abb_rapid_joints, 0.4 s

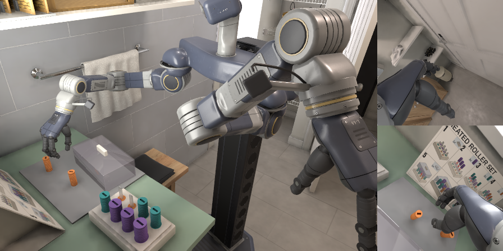R joints 60 78 -73 92 74 -70 8, 555 -264 155, 0 1 -100, 93 36 1, 32, tips 15 23 125, 24 70 126, 6 71 126, -10 40 66, -21 39 60. L joints 9 113 46 61 -90 -101 -4, 420 546 456, -1 0 -100, -26 -97 0, 96, tips 15 12 123, 21 -106 124, 4 -106 125, -13 -107 122, -28 -104 102. Torso joints 577. Base. Camera 725 605 736, -57 -64 -51, -76 65 3
T_ROB_R: MoveAbsJ [60.3,78.4,-73.1,92.4,73.6,-69.9,8.0], vmax, fine, tool0;
T_ROB_R: g_MoveTo 32.2;
T_ROB_R: Set_thumb [15.0,23.2,124.7];
T_ROB_R: Set_index [23.7,70.0,125.8];
T_ROB_R: Set_middle [6.4,70.7,125.6];
T_ROB_R: Set_ring [-10.0,40.1,66.4];
T_ROB_R: Set_little [-21.5,39.3,60.1];
T_ROB_L: MoveAbsJ [8.8,112.7,46.1,61.4,-89.5,-101.3,-4.3], vmax, fine, tool0;
T_ROB_L: g_MoveTo 96.0;
T_ROB_L: Set_thumb [15.1,12.0,123.1];
T_ROB_L: Set_index [21.1,-105.7,124.2];
T_ROB_L: Set_middle [4.0,-106.2,125.3];
T_ROB_L: Set_ring [-12.5,-106.9,121.5];
T_ROB_L: Set_little [-28.1,-104.4,102.2];
Set_torso [576.9];
Set_base [0.0,0.0,0.0];

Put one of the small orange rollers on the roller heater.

T_ROB_R: MoveAbsJ [63.0,78.3,-73.4,80.5,72.4,-66.9,5.1], vmax, fine, tool0;
T_ROB_R: g_MoveTo 32.4;
T_ROB_R: Set_thumb [15.2,23.3,124.7];
T_ROB_R: Set_index [23.7,69.9,125.8];
T_ROB_R: Set_middle [6.4,71.2,125.6];
T_ROB_R: Set_ring [-10.1,40.1,66.5];
T_ROB_R: Set_little [-21.2,39.3,60.2];
T_ROB_L: MoveAbsJ [8.8,112.8,46.1,61.3,-89.5,-101.3,-4.2], vmax, fine, tool0;
Set_base [0.2,0.0,0.0];
